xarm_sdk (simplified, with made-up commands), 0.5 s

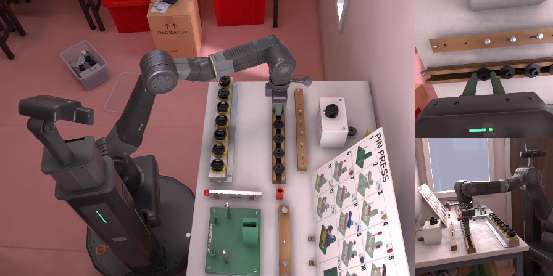R 85 -626 48, 0 0 -100, -98 22 0, 31. Base. Camera -758 -384 1155, 57 1 -82, -13 -99 -11
arm.set_servo_cartesian([85.1, -626.0, 48.4, -179.9, -0.1, -102.7])
arm.set_gripper_position(236)
base.move(0.0, 0.0, 0.0)

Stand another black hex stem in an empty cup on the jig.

arm.set_servo_cartesian([85.1, -626.4, 47.3, -179.8, -0.2, -102.7])
arm.set_gripper_position(0)
